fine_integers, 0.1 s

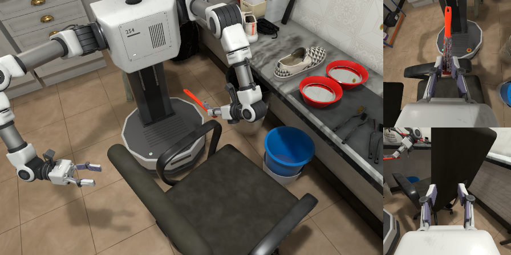R 578 -388 831, 54 84 -8, 84 -52 15, 48. L 488 119 781, -76 -31 -57, -14 94 -32, 19. Camera 1134 -235 1576, -60 23 -77, 44 89 -8
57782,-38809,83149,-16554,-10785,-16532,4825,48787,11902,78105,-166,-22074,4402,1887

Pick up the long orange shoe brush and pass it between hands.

57785,-38818,83141,-16558,-10796,-16541,4825,48249,10691,76638,2521,-22177,5328,0
